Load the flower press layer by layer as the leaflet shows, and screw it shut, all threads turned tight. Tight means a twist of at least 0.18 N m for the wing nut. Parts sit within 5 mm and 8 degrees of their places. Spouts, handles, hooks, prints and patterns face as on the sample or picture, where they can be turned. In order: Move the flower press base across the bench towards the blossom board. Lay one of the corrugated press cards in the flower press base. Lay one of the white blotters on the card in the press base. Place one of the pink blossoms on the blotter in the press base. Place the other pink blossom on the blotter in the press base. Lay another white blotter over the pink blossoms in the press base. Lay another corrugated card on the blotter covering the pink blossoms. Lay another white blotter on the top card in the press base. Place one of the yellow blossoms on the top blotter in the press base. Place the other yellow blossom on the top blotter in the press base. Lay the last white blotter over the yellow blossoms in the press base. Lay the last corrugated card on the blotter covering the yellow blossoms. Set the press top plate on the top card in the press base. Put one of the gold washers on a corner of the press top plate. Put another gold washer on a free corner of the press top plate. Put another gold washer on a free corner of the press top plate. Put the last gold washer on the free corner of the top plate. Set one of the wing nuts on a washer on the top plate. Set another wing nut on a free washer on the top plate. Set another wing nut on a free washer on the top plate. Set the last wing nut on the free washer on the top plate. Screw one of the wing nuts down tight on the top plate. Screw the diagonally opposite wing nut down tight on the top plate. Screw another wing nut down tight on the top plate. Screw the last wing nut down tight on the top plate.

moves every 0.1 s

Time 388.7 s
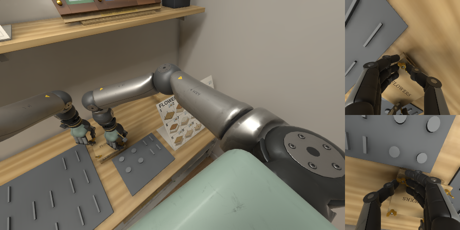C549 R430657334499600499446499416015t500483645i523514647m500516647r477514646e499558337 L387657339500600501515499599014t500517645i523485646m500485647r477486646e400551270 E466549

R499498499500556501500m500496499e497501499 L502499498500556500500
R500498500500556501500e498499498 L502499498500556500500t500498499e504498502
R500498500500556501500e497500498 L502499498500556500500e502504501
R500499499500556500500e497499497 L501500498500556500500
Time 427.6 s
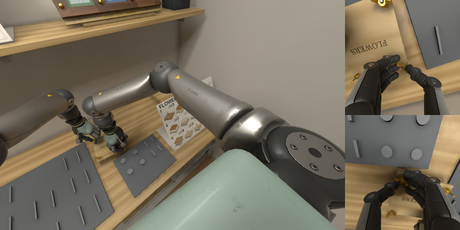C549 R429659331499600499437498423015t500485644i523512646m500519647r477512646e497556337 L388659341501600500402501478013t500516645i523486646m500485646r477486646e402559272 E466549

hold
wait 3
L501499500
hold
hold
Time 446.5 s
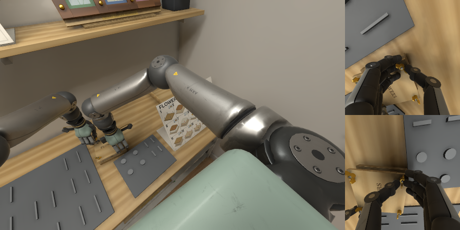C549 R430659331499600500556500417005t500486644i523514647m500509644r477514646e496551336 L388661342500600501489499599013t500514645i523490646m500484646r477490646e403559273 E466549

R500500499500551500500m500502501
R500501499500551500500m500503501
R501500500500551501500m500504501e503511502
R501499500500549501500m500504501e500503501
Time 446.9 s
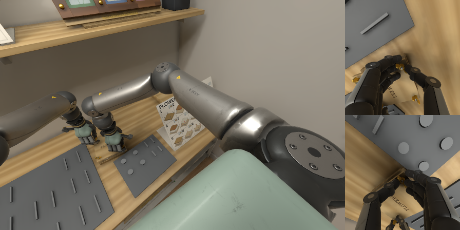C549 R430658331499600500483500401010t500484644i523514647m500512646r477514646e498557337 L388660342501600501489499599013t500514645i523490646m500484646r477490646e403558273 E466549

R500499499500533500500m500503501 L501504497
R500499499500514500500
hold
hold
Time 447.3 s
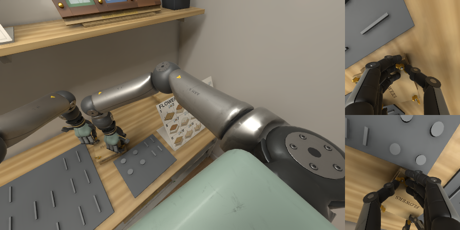C549 R430658330499600500462499407012t500484645i523514647m500514646r477514646e498557337 L388660342501600501489499599013t500514645i523490646m500484646r477490646e403558273 E466549

R501500500500505500500i500498500r500499500
R501500500499511500500t500501500
R501500499499513500500t500504499i500497499m500498500r500498500
R501500499500513500500m500497499r500498499e498496498 L501505498
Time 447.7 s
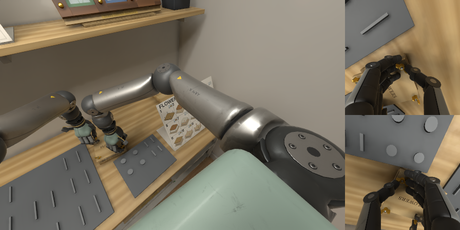C549 R430658330499600499448499414012t500484645i523512646m500515647r477513646e498558337 L388660342501600501489499599013t500514645i523490646m500484646r477490646e403558273 E466549

R501500499500513500500t500505498i500498499r500498499
R501500499500513500500e497499499 L501505497
R500500499500513500500
R500499499500513500500
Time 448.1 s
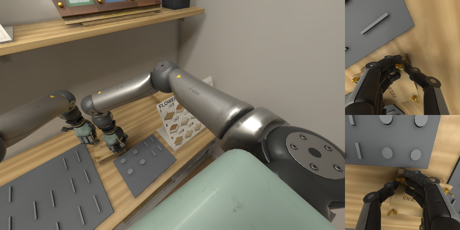C549 R430658330499600499433499425015t500484644i523511646m500517647r477512646e498556337 L388659342500600501489499599013t500514645i523490646m500484646r477490646e403557273 E466549

R500500499500510500500
R501500500500498500500 L501504497
hold
hold
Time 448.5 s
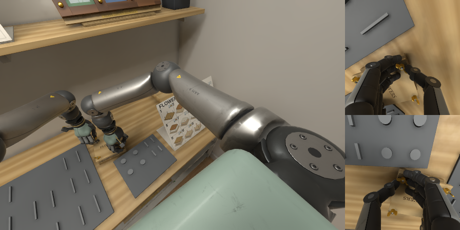C549 R430658330499600499434499425015t500485644i523511646m500517647r477512646e498556337 L388659342501600501490499599013t500514645i523490646m500484646r477490646e403557273 E466549

R500499500
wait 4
L501505498
hold
hold
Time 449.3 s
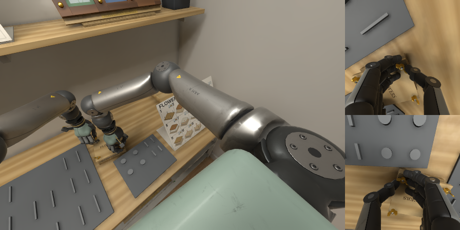C549 R430658330499600499434499425015t500485644i523511646m500518647r477512646e498557337 L388659342500600501490499599013t500514645i523490646m500484646r477490646e403558273 E466549

R500499501501487500500t500503499m500495499 L501502496500487500500t500496499m500503500
R500497501501472500500t500495500i500509501m500503500r500509501 L501498496500472500500t500499500m500501500
R500492500501463500500t500480502i500523502m500517501r500522502 L501492496500462500500t500501500m500499500
R501486499500461500500t500471501i500529501m500524500r500527501 L501486497500460500500i500499500m500498500r500499500
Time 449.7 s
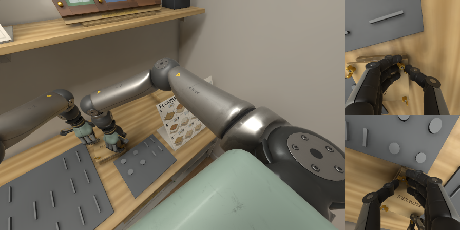C549 R430656330499600500465499406024t500480645i523520647m500522648r477520647e498553336 L389658341500600501455499589012t500514645i523490646m500485646r477490646e402558271 E466549

R502482498t500475500i500523500m500521499r500523500e498482497 L501482497500475500500t500502500i500497500m500497500r500497500
R502480498500499500500i500513499 L502480498500493500500t500506500i500492500m500494500r500492500
R502475499501511500500 L502475498500502500500t500509500i500489501m500491500r500489501
R502472500500515500500e501484499 L500473495500504500500t500511500i500488501m500489500r500487501
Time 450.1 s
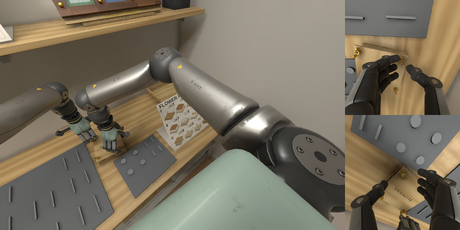C549 R430647330499600500476500403068t500457645i523542647m500542647r477542647e499546337 L389649341500600501438499578022t500519645i523483646m500479646r477483646e399554270 E466549

R505473501500517500500e503480499 L498481481500506500500t500512500i500488500m500488500r500487500e481480485
R509476504500518500500 L496491468500506500500t500512500i500488500m500488500r500488500e470483474
R518486509500518500500 L494498461499506500500t500513500i500488500m500488500r500488500
R526495515500518500500e521492511 L494499461499506500500t500513500i500488500m500488500r500488500
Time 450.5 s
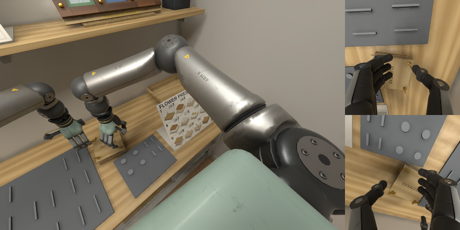C549 R434638333499600500452500413070t500456645i523543647m500543647r477543647e504539340 L387645330500600501445499583050t500533645i523469646m500465646r477468647e387547260 E466549

R531500519500518500500e523493511 L495500462499506500500t500512500i500489500m500489500r500489500
R531499519500517500500 L495499463500506500500i500492500m500494500
R531500518500518500500 L495499462500506500500m500498500
R529500517500517500500 L495500462499505499500m500501500r500498500
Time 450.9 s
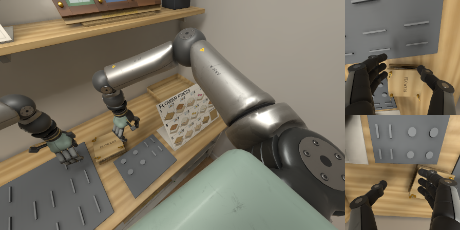C549 R445638340499600500432500426070t500456645i523543647m500543647r477543647e516537345 L384644315500600501452499588070t500543645i523458646m500456647r477458647e376545244 E466549

R524499514500514500500 L494500461499505499500
R517499509500510500500 L494499461500506500500
R509499504500505499500 L495499461500506500500e488495470
L495500463499505500500
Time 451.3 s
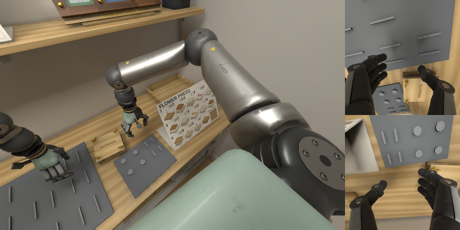C549 R454638346500600500419500441070t500456645i523543647m500543647r477543647e523538348 L381644296500600501460499592070t500544645i523457646m500456647r477457647e369543229 E466549

L495499471499504500500
L497499479499503500500
R501500500 L499499489500502500500
hold
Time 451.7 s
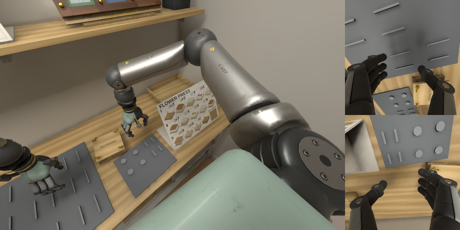C549 R454638346500600500419501441070t500456645i523543647m500543647r477543647e523538348 L380645287500600500465500594070t500544645i523457646m500456647r477457647e366543221 E466549

hold
hold
hold
hold
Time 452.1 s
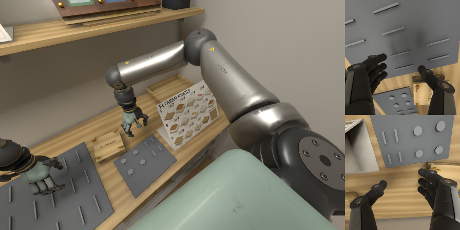C549 R454638346500600500419500441070t500456645i523543647m500543647r477543647e523538348 L380645287500600500465500594070t500544645i523457646m500456647r477457647e366543221 E466549

hold
hold
hold
hold
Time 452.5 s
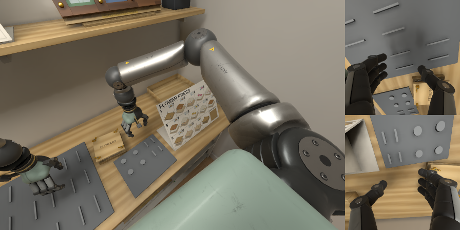C549 R454638346500600500419500441070t500456645i523543647m500543647r477543647e523538348 L380645287500600500465500594070t500544645i523457646m500456647r477457647e366543221 E466549

hold
hold
hold
hold
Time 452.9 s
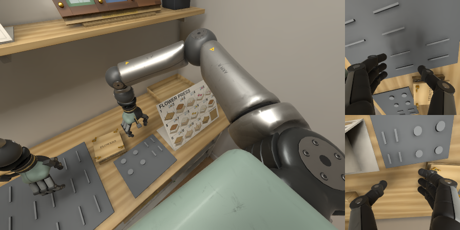C549 R454638346500600500419500441070t500456645i523543647m500543647r477543647e523538348 L380645287500600500465500594070t500544645i523457646m500456647r477457647e366543221 E466549

done
